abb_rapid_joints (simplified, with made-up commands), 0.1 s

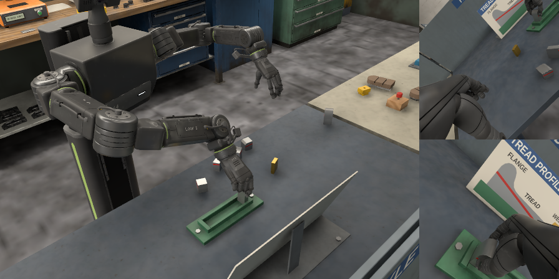R joints 92 12 -112 92 52 -74 106, 558 11 59, 1 2 -100, 97 -23 1, 15, tips 12 20 105, 12 57 105, 5 38 53, -9 36 47, -18 35 43. L joints 127 112 -119 124 84 -65 -2, 382 419 150, 0 0 -100, -96 30 0, 81, tips 13 10 103, 17 -89 104, 3 -85 105, -11 -89 102, -24 -88 86. Torso joints 678. Base. Camera 1003 -657 806, -53 63 -57, 79 61 -5
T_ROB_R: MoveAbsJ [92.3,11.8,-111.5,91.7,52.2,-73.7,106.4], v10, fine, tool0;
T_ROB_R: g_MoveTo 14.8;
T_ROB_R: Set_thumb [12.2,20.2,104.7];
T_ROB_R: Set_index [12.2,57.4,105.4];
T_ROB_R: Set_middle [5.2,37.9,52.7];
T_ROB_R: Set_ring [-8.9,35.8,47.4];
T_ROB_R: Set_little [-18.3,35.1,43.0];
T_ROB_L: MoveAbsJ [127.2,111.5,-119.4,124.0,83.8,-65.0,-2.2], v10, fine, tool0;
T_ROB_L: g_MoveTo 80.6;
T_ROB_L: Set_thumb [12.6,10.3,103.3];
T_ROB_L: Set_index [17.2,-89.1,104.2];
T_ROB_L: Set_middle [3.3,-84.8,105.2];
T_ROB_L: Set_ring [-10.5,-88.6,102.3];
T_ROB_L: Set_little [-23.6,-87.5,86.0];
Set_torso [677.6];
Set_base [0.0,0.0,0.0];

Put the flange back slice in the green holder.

T_ROB_R: MoveAbsJ [92.3,11.8,-111.5,91.8,52.3,-73.7,106.4], v10, fine, tool0;
T_ROB_R: g_MoveTo 0.5;
T_ROB_R: Set_thumb [13.6,37.0,100.5];
T_ROB_R: Set_index [14.9,40.6,100.5];
T_ROB_R: Set_ring [-9.1,36.0,47.2];
T_ROB_R: Set_little [-17.9,34.7,43.3];
T_ROB_L: g_MoveTo 62.3;
T_ROB_L: Set_index [13.1,-89.1,104.2];
T_ROB_L: Set_middle [4.8,-38.6,75.5];
T_ROB_L: Set_ring [-9.0,-39.3,79.0];
T_ROB_L: Set_little [-19.0,-45.9,82.8];
Set_base [0.0,0.1,0.0];
